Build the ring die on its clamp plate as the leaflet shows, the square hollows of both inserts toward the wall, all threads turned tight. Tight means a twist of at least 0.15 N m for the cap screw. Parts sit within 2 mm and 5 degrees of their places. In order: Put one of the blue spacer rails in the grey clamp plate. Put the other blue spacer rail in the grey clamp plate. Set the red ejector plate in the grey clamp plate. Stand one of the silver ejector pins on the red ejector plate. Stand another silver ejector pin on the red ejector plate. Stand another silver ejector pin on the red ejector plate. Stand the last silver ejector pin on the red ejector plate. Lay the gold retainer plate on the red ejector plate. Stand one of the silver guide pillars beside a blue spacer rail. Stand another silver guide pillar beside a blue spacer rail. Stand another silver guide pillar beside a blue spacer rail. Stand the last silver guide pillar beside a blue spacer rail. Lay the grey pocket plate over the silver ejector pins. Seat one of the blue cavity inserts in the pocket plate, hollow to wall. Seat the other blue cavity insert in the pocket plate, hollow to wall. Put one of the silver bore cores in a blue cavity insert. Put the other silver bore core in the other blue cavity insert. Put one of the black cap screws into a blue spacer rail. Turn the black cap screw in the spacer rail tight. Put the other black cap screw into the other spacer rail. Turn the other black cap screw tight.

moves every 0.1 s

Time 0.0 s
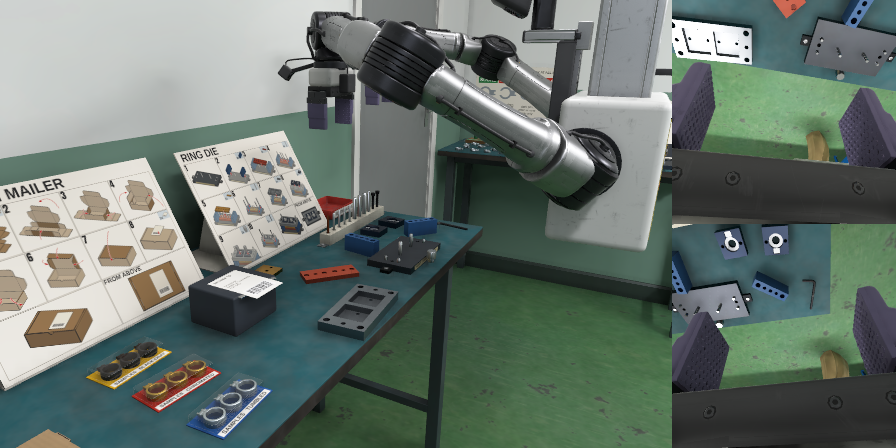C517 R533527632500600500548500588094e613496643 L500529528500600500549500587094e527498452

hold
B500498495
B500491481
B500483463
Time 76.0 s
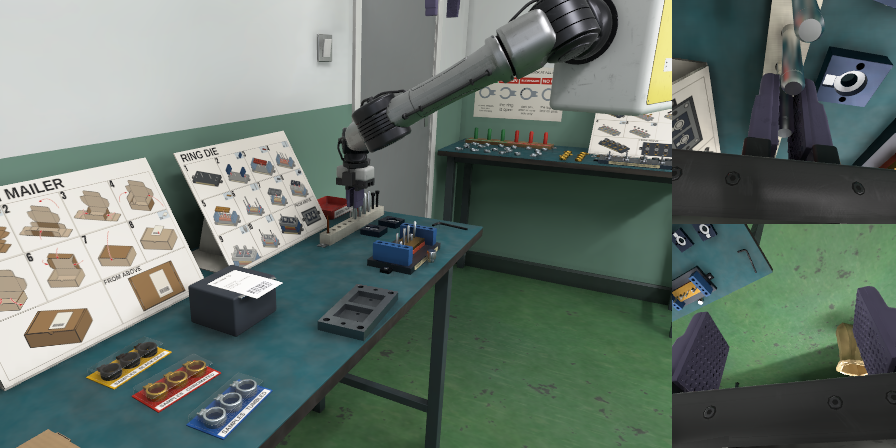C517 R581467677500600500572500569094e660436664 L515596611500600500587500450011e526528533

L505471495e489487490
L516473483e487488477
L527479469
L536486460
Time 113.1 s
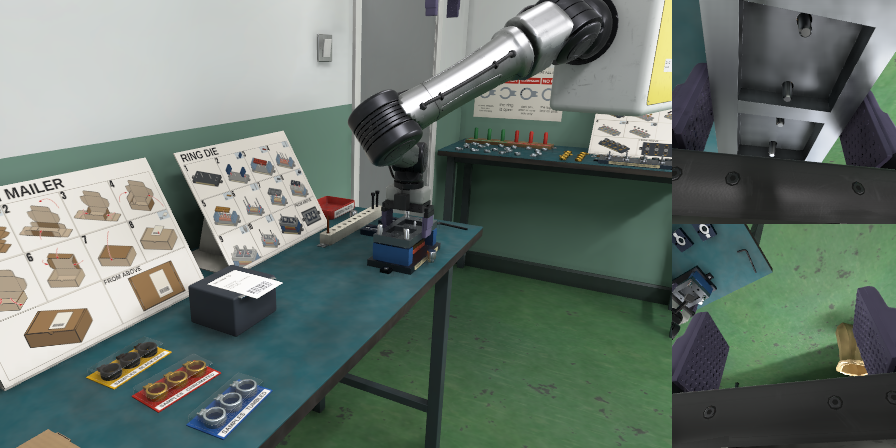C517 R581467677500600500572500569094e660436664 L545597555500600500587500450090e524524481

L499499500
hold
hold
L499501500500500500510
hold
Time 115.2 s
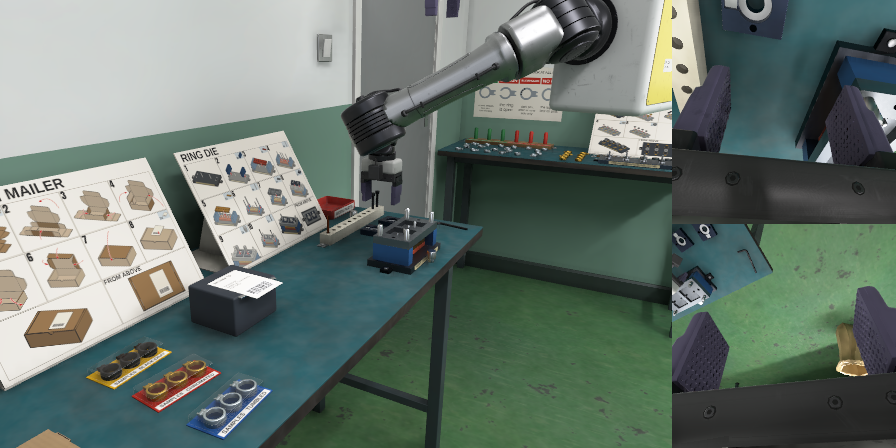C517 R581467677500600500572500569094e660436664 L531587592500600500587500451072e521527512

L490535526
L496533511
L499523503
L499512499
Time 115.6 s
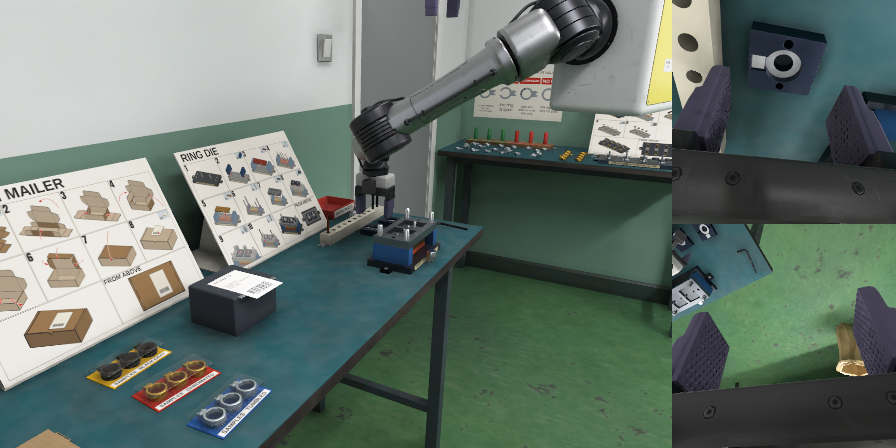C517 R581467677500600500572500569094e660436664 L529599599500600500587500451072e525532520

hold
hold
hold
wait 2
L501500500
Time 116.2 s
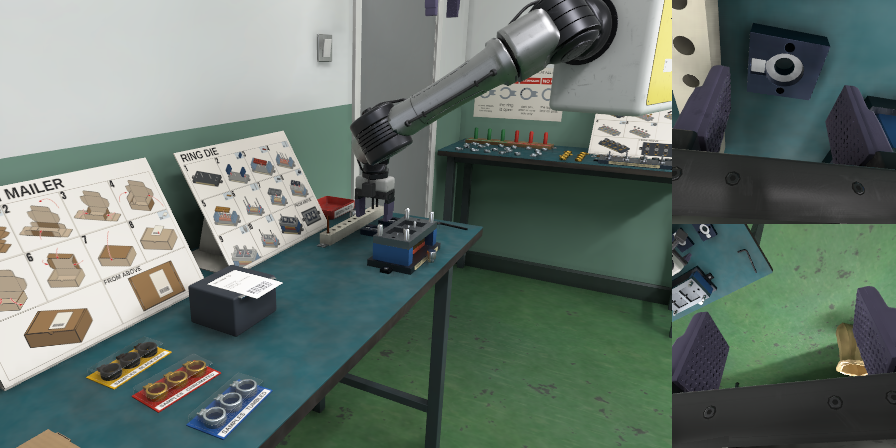C517 R581467677500600500572500569094e660436664 L528600599500600500587500451072e526532520

hold
hold
hold
L500504500
L500508500
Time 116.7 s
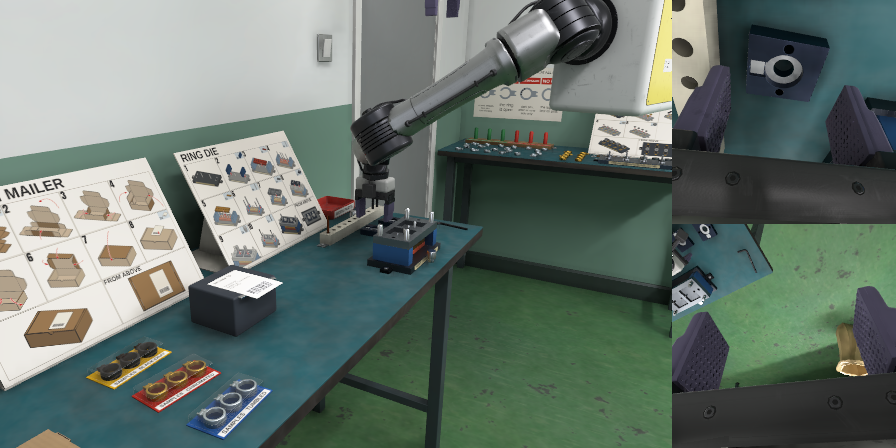C517 R581467677500600500572500569094e660436664 L528602599500600500587500451072e526533520

L500515500
L500518501
L500517500
L500512500
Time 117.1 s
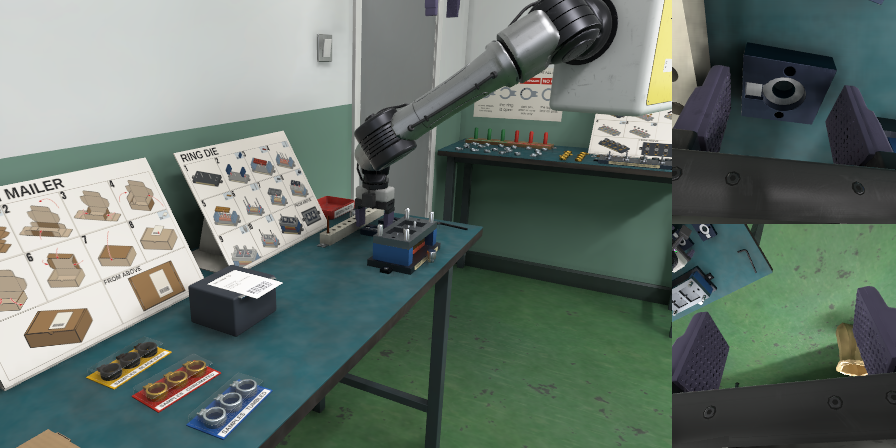C517 R581467677500600500572500569094e660436664 L529608599500600500587500451072e528535522

hold
hold
hold
L500500500500500500460
L500501500500500500460
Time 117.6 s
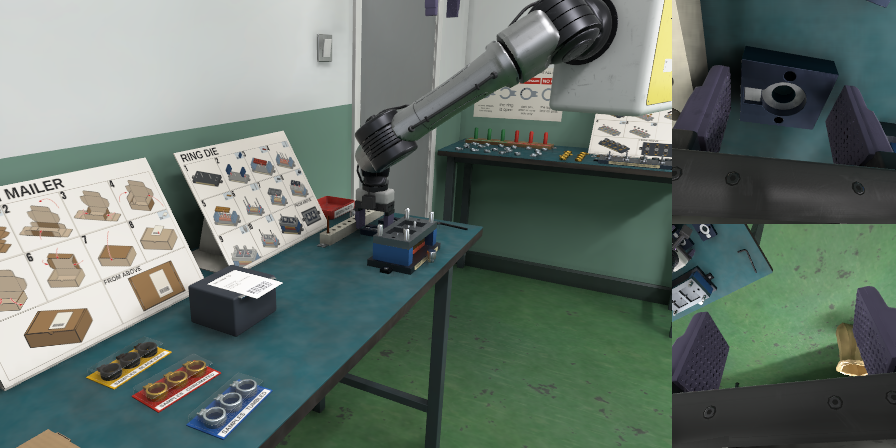C517 R581467677500600500572500569094e660436664 L528609599500600500587500451072e528536522

L500501500500500500460
L500500500500500500460
L500500500500500500460
L500500500500500500490
L500500500500500500490
L500500500500500500490
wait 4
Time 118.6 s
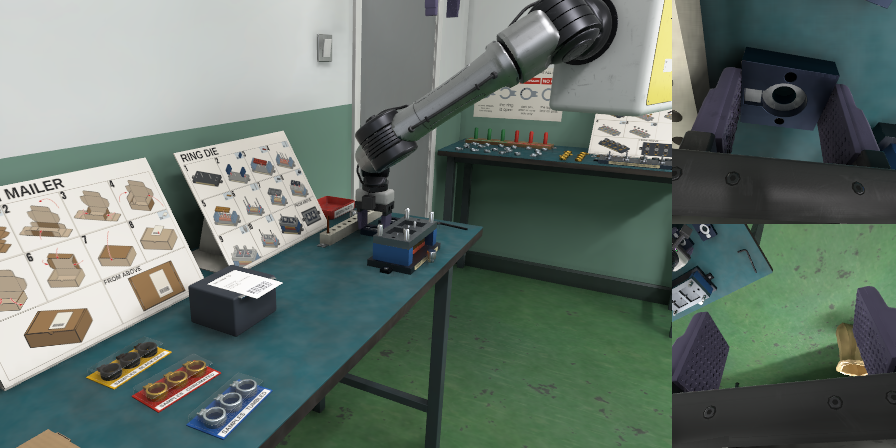C517 R581467677500600500572500569094e660436664 L528609599500600500587500451058e528536522

L500494500
L500487500
L500473500
L501462497e487483492
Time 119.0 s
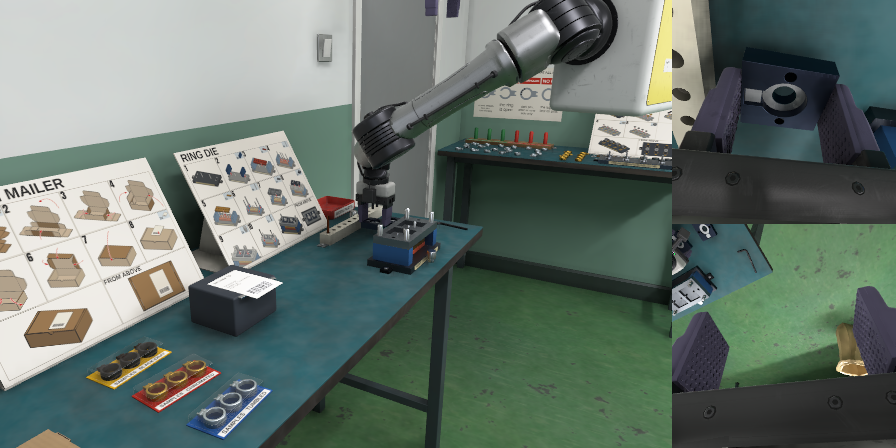C517 R581467677500600500572500569094e660436664 L529602599500600500587500451058e527534521

L506457488e485480484
L511458478
L517464469
L520470463
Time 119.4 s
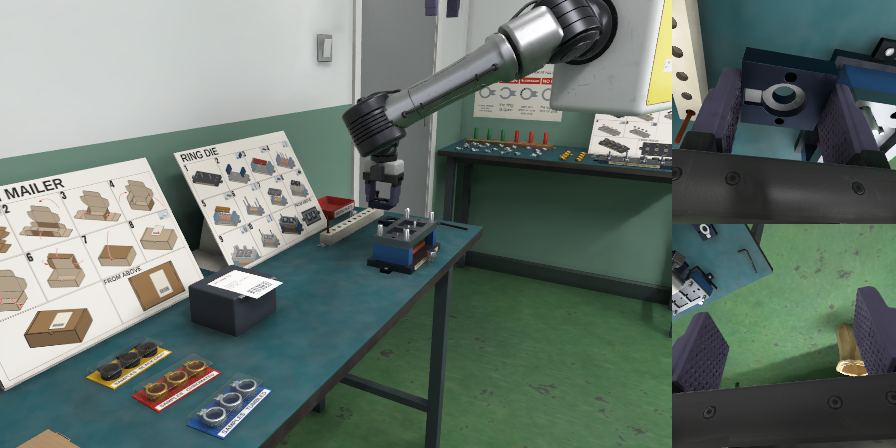C517 R581467677500600500572500569094e660436664 L533588591500600501587500451058e521527511

L522477459
L524481457
L525488456
L524495457
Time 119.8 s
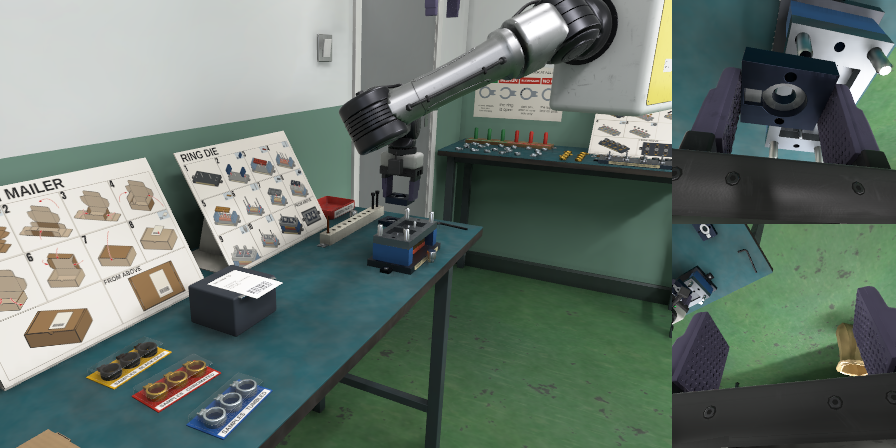C517 R581467677500600500572500569094e660436664 L544579571500600501587500451058e520523496

L520509464
L515520473500501500500
L509522486
L503516495
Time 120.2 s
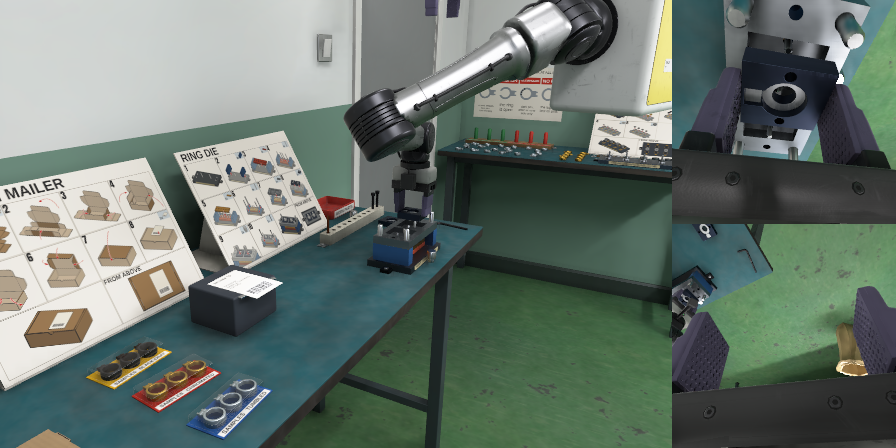C517 R581467677500600500572500569094e660436664 L549587562500600500587500450058e522524486

L500508500
hold
hold
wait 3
L499498500
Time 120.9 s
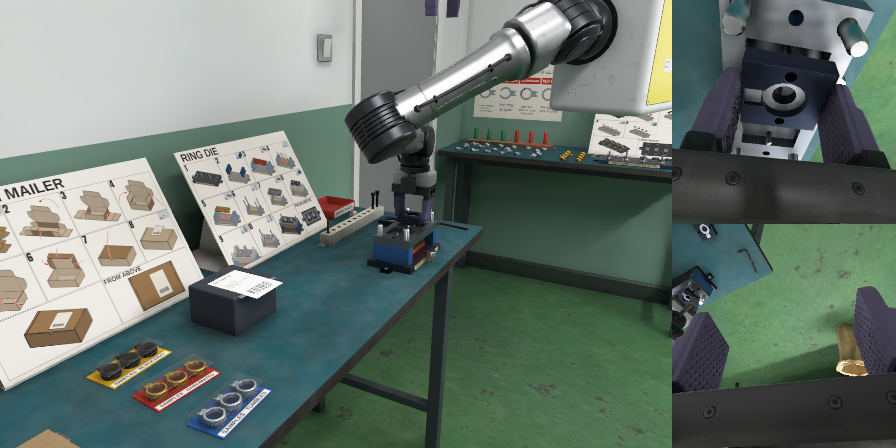C517 R581467677500600500572500569094e660436664 L549588562500600500587500450058e523525486

L499498501
hold
hold
hold
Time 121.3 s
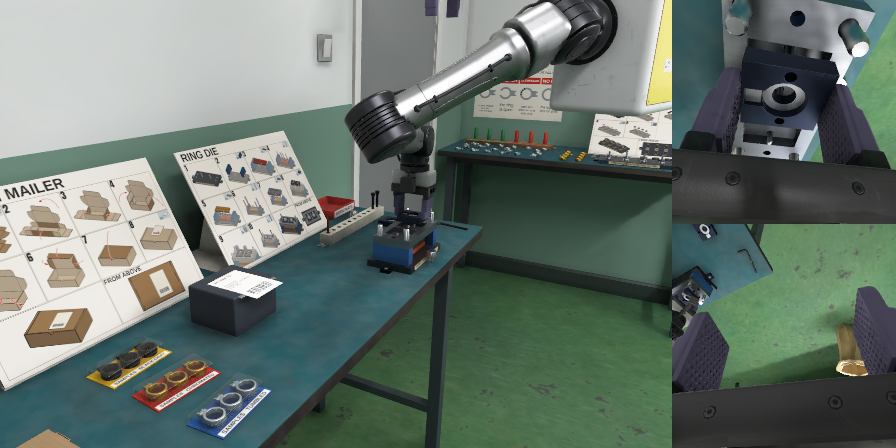C517 R581467677500600500572500569094e660436664 L549588562500600500587500450058e523525487

L500502500
L500505500
L500509500
L499510500
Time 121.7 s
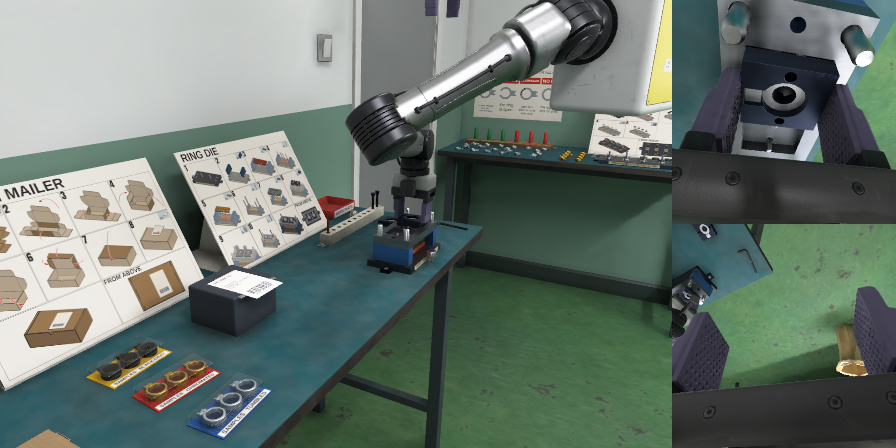C517 R581467677500600500572500569094e660436664 L549591562500600500587500450058e523526487

L499510500
L500508500
hold
L500501500
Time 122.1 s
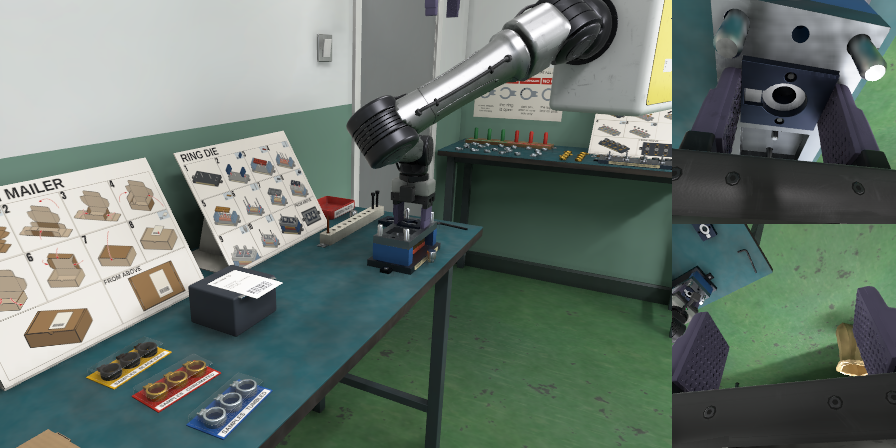C517 R581467677500600500572500569094e660436664 L549594562500600500587500450058e524527487

L500500500
L500500500500500500500
L500501500500500500510
L500501500500500500509
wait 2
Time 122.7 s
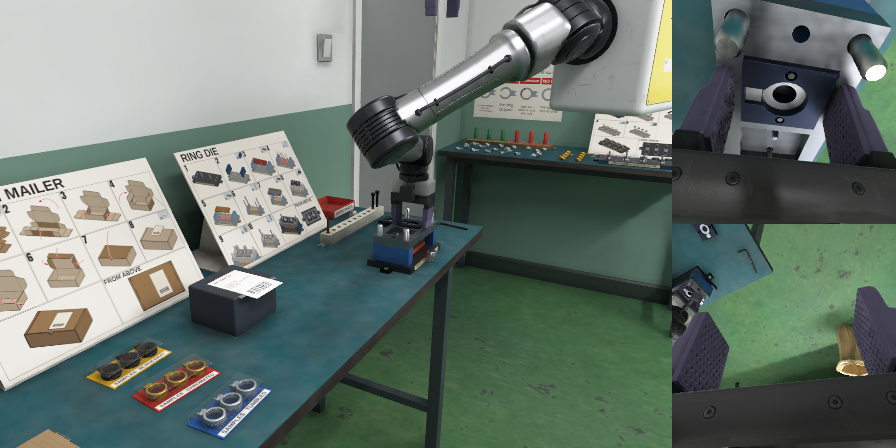C517 R581467677500600500572500569094e660436664 L549594562500600500587500450067e524527487

L500500500
L500495500
L500488502500500500505
L499478510
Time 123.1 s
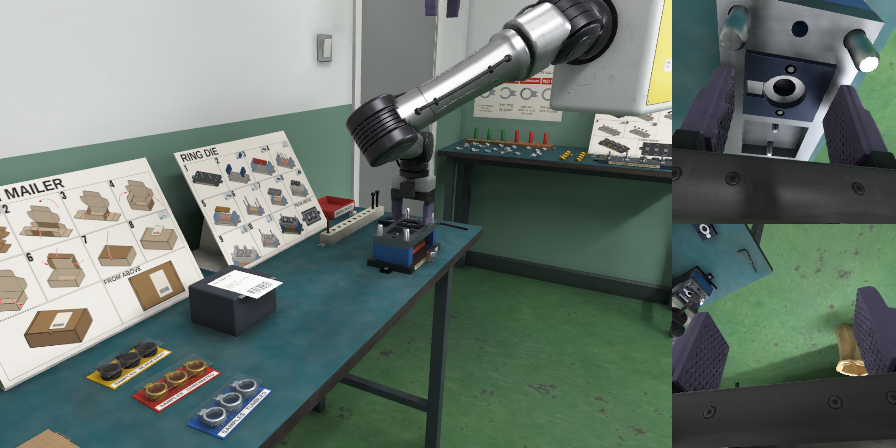C517 R581467677500600500572500569094e660436664 L549591562500600500587500450067e523526487

L497474521500501500500e492492519
L496480537500502500500e493498534
L494493548500503500500
L495504553500503500500
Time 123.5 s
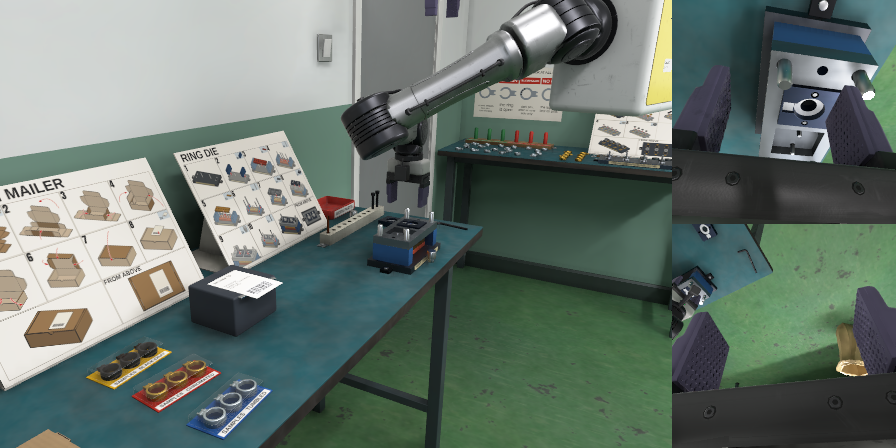C517 R580467677500600500572500569094e660436664 L547584576500600500585500448072e521526499

L494509553500503500500
L494511552500503500500
L494512552500503500500
L494514552500503500500
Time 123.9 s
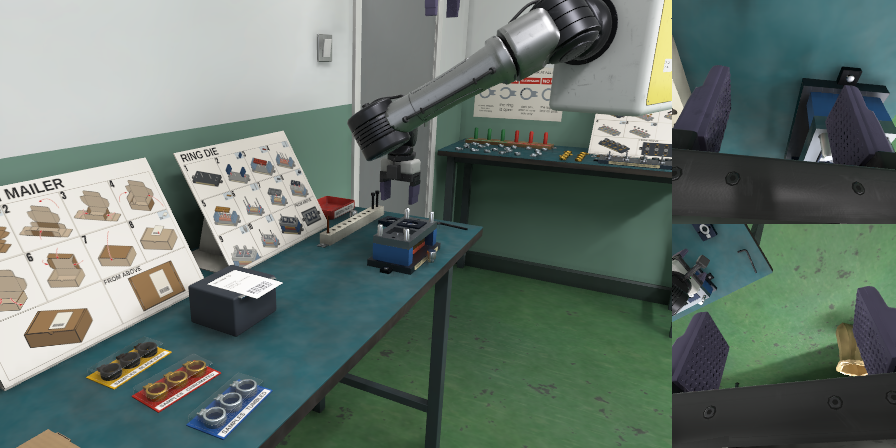C517 R581467677500600500572500569094e660436664 L545588598500600499583499444072e524530520

L494516550501503500500
L495520544501502501500
L496523535501502501500
L497521522
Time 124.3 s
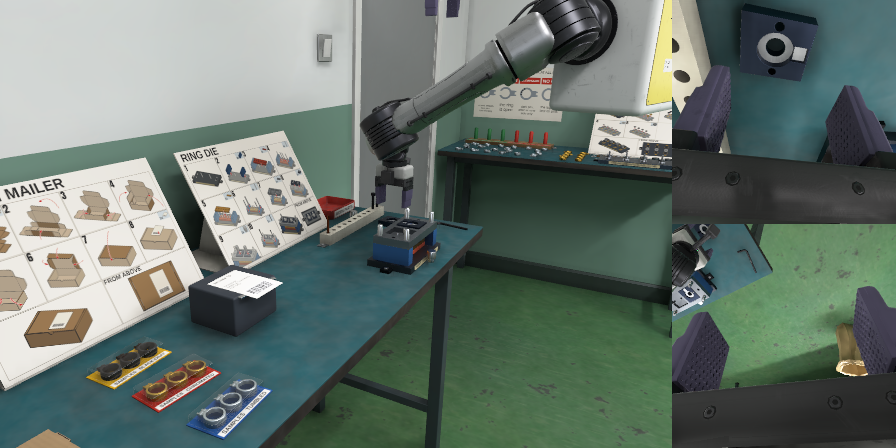C517 R581467677500600500572500569094e660436664 L543597617500600500581500441072e531533537

L498517510
L499510502
hold
hold
hold
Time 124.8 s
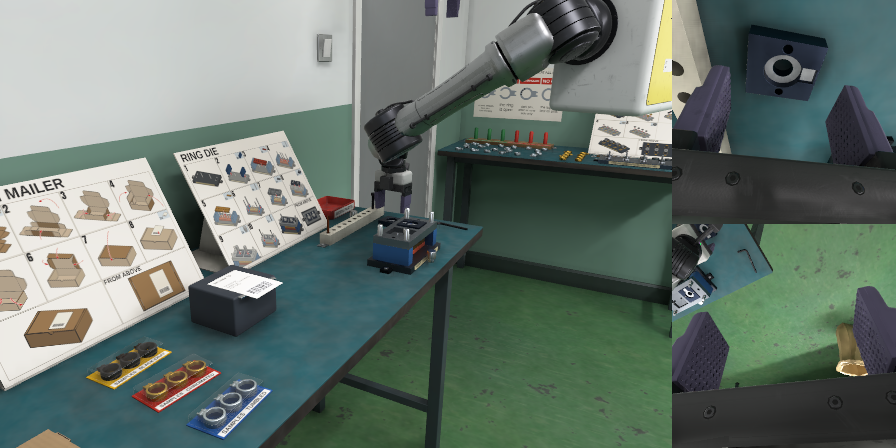C517 R581467677500600500572500569094e660436664 L543600619500600500581500441072e533535540

L499504500
L499508500
L500515500499501500500
L500519500
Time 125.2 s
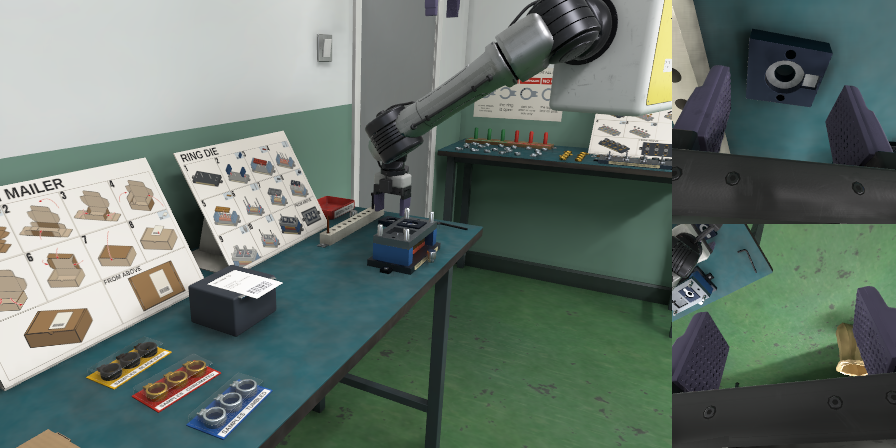C517 R581467677500600500572500569094e660436664 L542604619500600500581500441072e535536540

L500517500
L499511500
L499505500
hold
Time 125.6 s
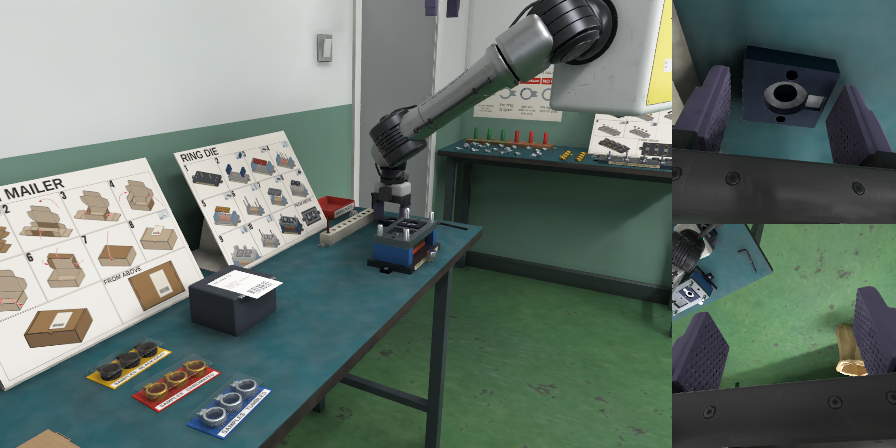C517 R581467677500600500572500569094e660436664 L542609619500600499580500440072e537538541

hold
L500500500500500500460
L500500500500500500460
L500500500500500500460
L501500500500500500460
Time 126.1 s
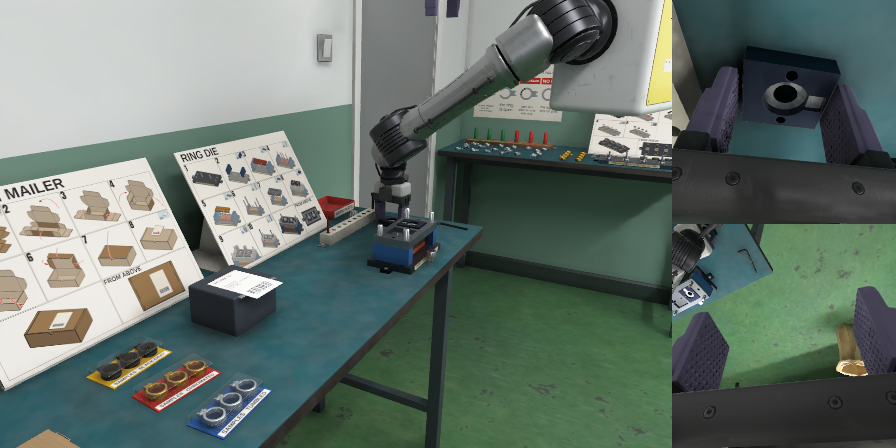C517 R581467677500600500572500569094e660436664 L542609619500600499580500440058e537538541

L500500500501500500460
L500500500501500500490
L500500500500500500490
L500501500500500500490
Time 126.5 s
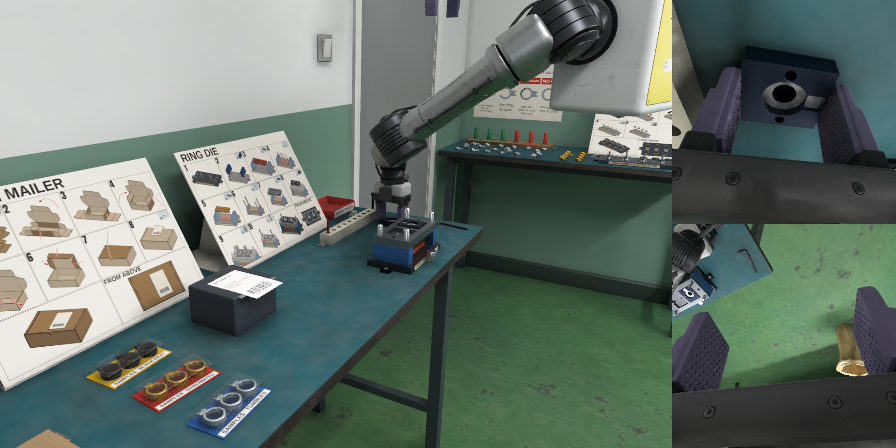C517 R581467677500600500572500569094e660436664 L542609619500600500580500440058e537538541

hold
hold
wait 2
L500494500
L500485500
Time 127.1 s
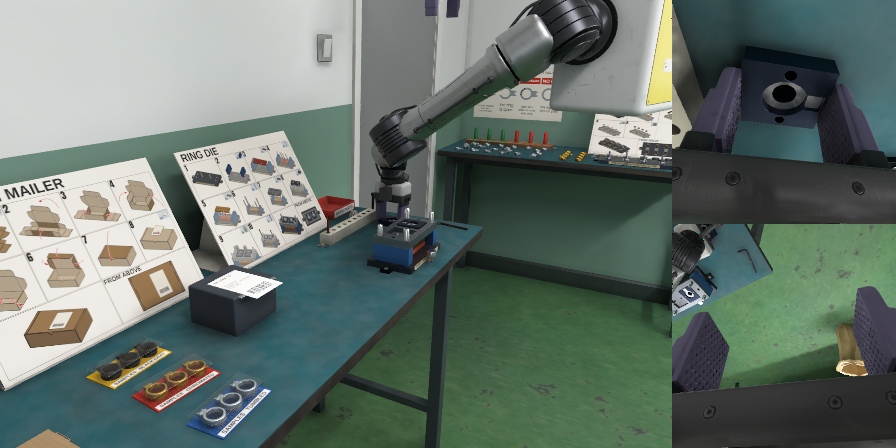C517 R581467677500600500572500569094e660436664 L542608619500600500580500440058e536538541

L500470501
L499456500500498500500e484481496
L498449495500491500500
L499450486500481500500
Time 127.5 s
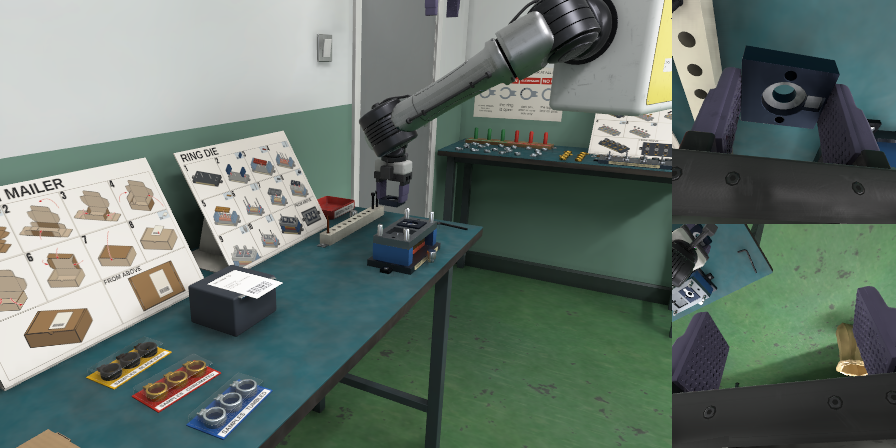C517 R581467677500600500572500569094e660436664 L542590617500600500585500447058e531532538

L500463473499465500500
L500476463499452500500
L499488458500446500500
L498495458500444500500
